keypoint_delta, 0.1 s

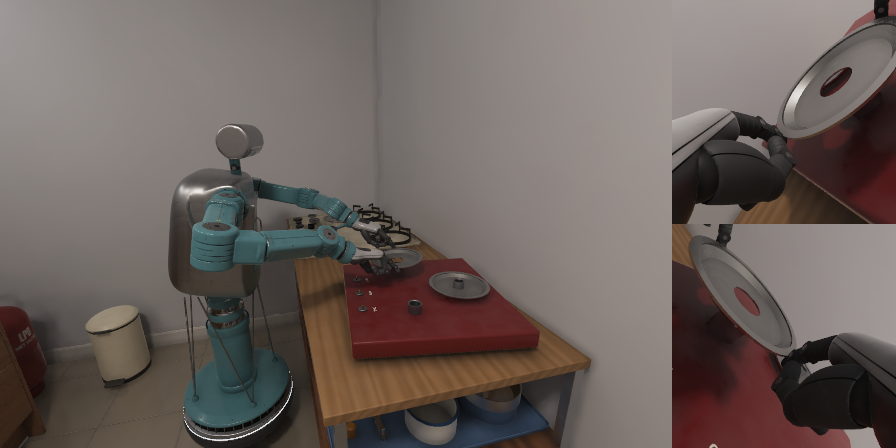R 112 431 823, 38 92 -6, 88 -34 34, 0, tips 32 78 95, 29 110 122, 5 40 64. L 137 432 1070, 33 94 -6, -88 34 34, 0, tips 33 -78 95, 29 -109 122, 5 -40 64. Base. Camera 529, -1 29 96, 100 5 0

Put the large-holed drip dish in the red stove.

R500500497502499500502499500t500500500i507506497m500500500 L500501489501499496500499494t500500500i507496497m500501500 B500500500
